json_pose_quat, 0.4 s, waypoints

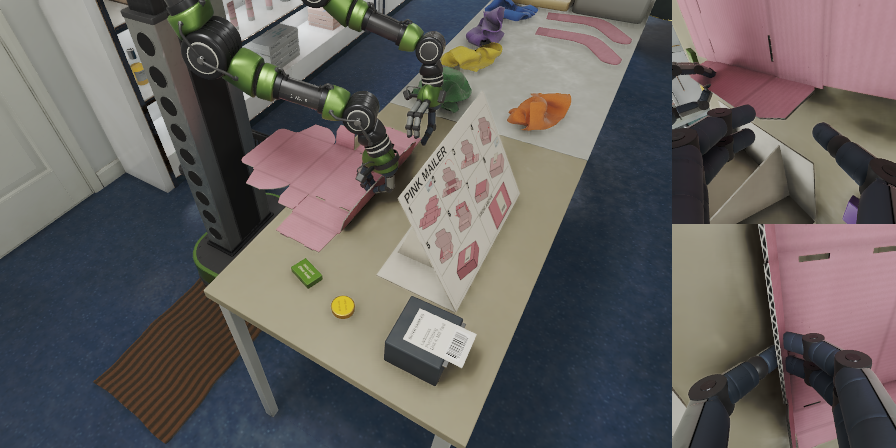R 522 -50 811, -22 13 -97, -97 4 23, 0, tips 0 -8 144, 12 6 146, -12 6 146. L 538 184 826, 11 -74 -66, 23 67 -71, 50, tips 0 34 146, 12 -33 147, -12 -33 147. Base. Camera 935 -807 1597, -40 56 -73, 84 54 -5
{"right": {"position": [0.522, -0.050, 0.811], "rotation": [0.035, 0.681, -0.721, -0.125], "gripper": 0.000, "thumb": [0.000, -0.008, 0.144], "index": [0.012, 0.006, 0.146], "middle": [-0.012, 0.006, 0.146]}, "left": {"position": [0.538, 0.184, 0.826], "rotation": [0.096, 0.084, 0.908, -0.400], "gripper": 0.050, "thumb": [0.000, 0.034, 0.146], "index": [0.012, -0.033, 0.147], "middle": [-0.012, -0.033, 0.147]}, "base": [0.000, 0.000, 0.000]}

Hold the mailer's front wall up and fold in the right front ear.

{"right": {"position": [0.515, -0.051, 0.808], "rotation": [-0.005, 0.684, -0.724, -0.086], "thumb": [0.000, 0.022, 0.125], "index": [0.012, -0.018, 0.132], "middle": [-0.012, -0.016, 0.133]}, "left": {"position": [0.537, 0.165, 0.826], "rotation": [0.091, 0.101, 0.906, -0.401]}}
